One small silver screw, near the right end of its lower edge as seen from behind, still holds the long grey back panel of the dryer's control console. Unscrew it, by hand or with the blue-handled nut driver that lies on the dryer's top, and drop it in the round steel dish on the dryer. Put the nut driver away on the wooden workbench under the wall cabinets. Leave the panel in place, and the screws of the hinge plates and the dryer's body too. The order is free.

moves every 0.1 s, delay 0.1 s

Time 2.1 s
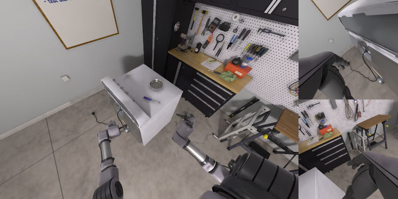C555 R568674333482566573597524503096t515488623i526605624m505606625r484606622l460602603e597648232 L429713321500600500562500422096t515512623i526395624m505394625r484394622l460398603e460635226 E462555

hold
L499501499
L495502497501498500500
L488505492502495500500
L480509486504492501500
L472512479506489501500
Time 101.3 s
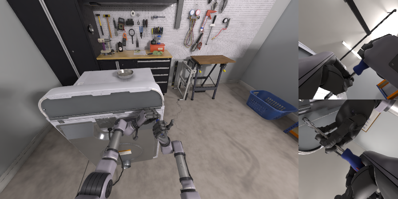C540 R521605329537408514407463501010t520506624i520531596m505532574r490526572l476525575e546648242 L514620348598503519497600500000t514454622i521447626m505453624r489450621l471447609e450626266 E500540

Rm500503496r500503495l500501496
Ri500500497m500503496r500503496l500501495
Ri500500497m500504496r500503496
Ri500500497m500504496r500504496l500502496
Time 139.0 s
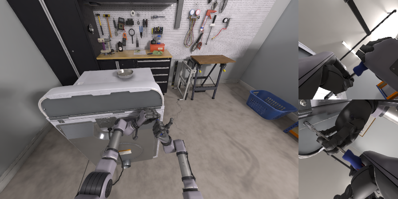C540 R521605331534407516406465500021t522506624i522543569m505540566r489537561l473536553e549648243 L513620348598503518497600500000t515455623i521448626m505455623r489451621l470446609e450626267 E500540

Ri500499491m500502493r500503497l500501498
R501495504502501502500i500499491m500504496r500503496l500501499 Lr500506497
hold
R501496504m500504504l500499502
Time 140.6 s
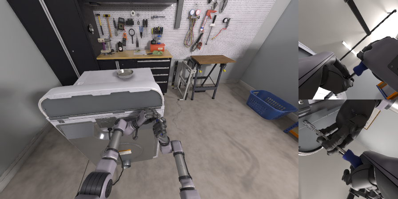C540 R522605331540410515409459499000t529562610i522541564m505538561r489536560l473537553e546647244 L513620348598503518497600500000t515455623i521448626m505455623r489451622l470446609e450626267 E500540

hold
R500497503502503498500
R495494499512505488500t501519482i500501499m500502502r500501498
R489492494522507475500i500502498m500505504r500502497l500500499
R484492492525505462500i500502497m500506504r500502496
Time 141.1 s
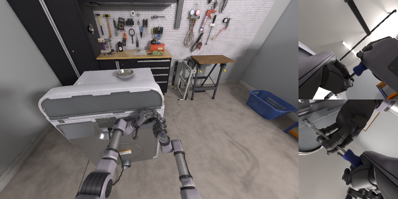C540 R520605330534407510406465499000t529564608i522541564m505538562r489537560l473536555e547646246 L513620348598503518497600500000t515455623i521448626m505455623r489450622l470446609e450626267 E500540

R480494493524502452500t501518482i500503496m500508503r500502494l500499497
R478498494521500448500i500503495r500502492 Li498527486
R476502496517500445500i500503496m500506501r500502491l500500496
R476507497516500443500t500519482m500506500r500502491
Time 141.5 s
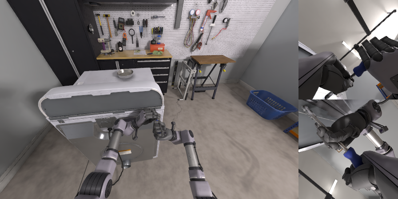C540 R510606325476404485403525497000t529565605i521539563m505538566r489536561l473536555e556643251 L513621348598503518497600500000t515455623i521449626m505455623r489450622l470446609e450626266 E500540

R478513498515500444500i500503500m500500495r500503499l500501501
R484518500515500443500i500505499m500500491r499507503l500502505
R489519501514500447500m500501490r499507504l500502506
R494512503512501464500m500501490r499507504l500502505
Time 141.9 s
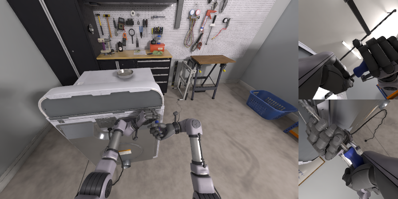C540 R500614323418449473447585501000t529564605i521539564m505537567r489533559l473536554e554639255 L513622348598503519497600500000t514456624i521450626m505455623r489450622l470446609e450626266 E500540

R497503503509501483500r499507503
Rm500503495r499507503l500501501
Rm500505499r500505498l500500496
Rt498501503i500502499m500506503r500501492l500499495
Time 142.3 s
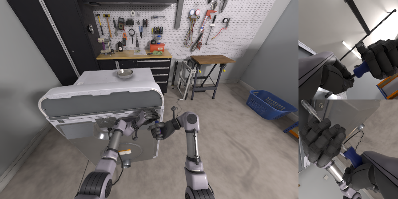C540 R499618323406478472476597506000t529565605i522540564m505536562r489536566l473537558e548636258 L513622348598503519497600500000t514456624i521450626m505456623r489450622l470446609e450626266 E500540

Rt495472516i500502497m500508503r500501491l500499494
Rt495469515i500503496m500508503l500498494
Rt495466512i500503496m500508503l500498494
Rt496467506l500499496
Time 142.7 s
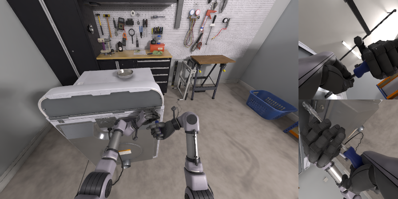C540 R499618323406480474477597508000t525544619i521539564m505538566r489535563l473536554e548636257 L513622348598503519497600500000t514456624i521450626m505456623r489450622l470446609e450626266 E500540

Rt497473502i500504497l500500498
Rt498483500i500504498m500505499l500501500
Rm500504497l500501502
Ri500505499m500503495l500502503
